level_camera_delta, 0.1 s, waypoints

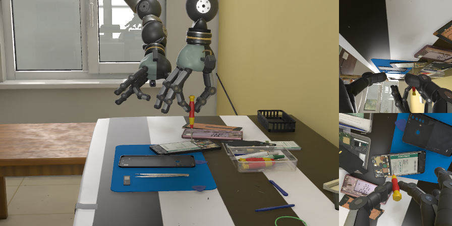R 55 248 1165, -8 100 -3, -93 -9 -37, 6, tips 0 -13 144, 23 78 145, 0 11 146, -23 78 145. L -35 266 1324, 4 70 -71, 100 0 6, 29, tips 0 25 129, 23 -102 129, 0 -22 131, -23 -103 129. Base. Camera 1051, 0 22 97, 100 0 0

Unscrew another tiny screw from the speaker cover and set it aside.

R503501501500499500494t500518490i500500499m500470484r500500500 L500500501501500500501t500501500i500500500m500500500r500501501 B500499500
